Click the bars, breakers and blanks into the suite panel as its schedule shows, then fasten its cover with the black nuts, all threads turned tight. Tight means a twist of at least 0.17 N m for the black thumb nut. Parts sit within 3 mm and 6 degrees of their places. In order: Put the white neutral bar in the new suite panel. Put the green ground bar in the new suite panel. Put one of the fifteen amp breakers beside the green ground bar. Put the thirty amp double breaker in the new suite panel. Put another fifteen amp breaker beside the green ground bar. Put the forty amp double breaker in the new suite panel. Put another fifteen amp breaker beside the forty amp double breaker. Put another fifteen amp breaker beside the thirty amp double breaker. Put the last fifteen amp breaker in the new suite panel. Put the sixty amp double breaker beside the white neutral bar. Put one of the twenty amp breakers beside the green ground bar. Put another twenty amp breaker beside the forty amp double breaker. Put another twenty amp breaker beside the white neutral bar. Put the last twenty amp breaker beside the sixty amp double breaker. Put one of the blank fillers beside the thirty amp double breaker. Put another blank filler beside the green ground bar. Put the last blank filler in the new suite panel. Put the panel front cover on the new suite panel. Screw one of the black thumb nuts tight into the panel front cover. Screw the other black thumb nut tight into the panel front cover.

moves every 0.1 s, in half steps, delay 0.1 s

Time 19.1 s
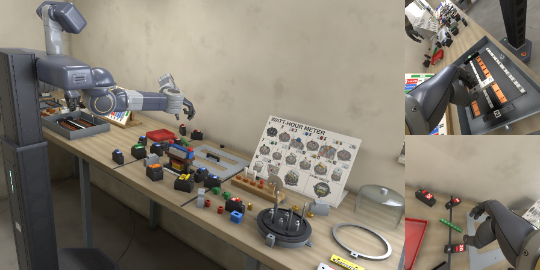C520 R480625654500600500592500538051t515514624i524579625m506579625r490540566l478539560e469578565 L305637700496600504422494563009t516466624i524441626m507442625r490457556l478458551e269589644

R525582523e482532520 L451512547
R517560513 L463516534
R509540504 L479516517
R504516499 L490508506501502502500
R501506496502502500500 L496502499
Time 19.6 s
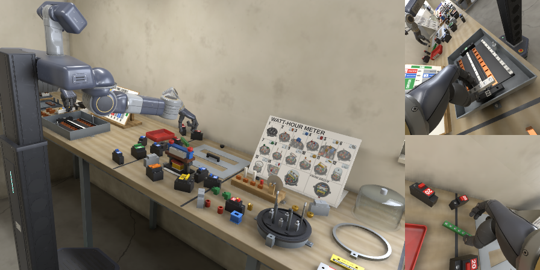C520 R485643659500600500592500538051t515514624i524579625m506579625r490540566l478539560e465587569 L296641709496600504422495563009t516466624i524441626m507442625r490457556l478458551e276586652

hold
R499498498500500500500 L501498496t501481494m499512494
R499498498
hold
L501498496
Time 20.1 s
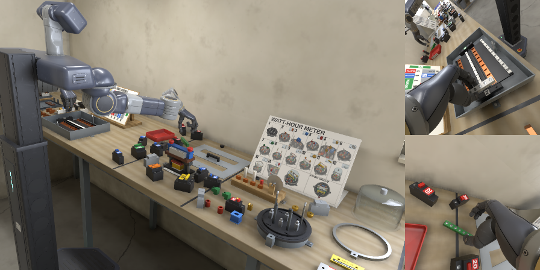C520 R485643659500600500593500538051t515514624i524579625m506579625r490540566l478539560e465587569 L296641709495600504423494563009t516466625i524441626m507442625r490457556l478458551e276586652

hold
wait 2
R499504498t500506500i500495500m500495500 L493506494500500502500
R497512497 L487514493499502504500
R494524499i500495500m500495500 L489518493
R492536498500498500500t500504500i500496500m500495500 L493520494500500502500
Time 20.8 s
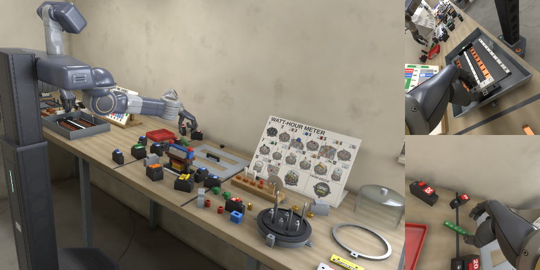C520 R485644659500600500593500538043t515518624i524576625m506576625r490540566l478539560e465588570 L294643709494600503423493564009t516466625i524441626m507442625r490457556l478458551e276587652

R495542497i500496500m500495500 L497520495
R497542497t500503500i500496500m500495500 L501516496
R499538496t500503500i500496500m500495500 L501512496
R501532496t500503500i500496500m500495500e493510504 L499510496
R499522498t500503500i500496500m500495500 L499508498
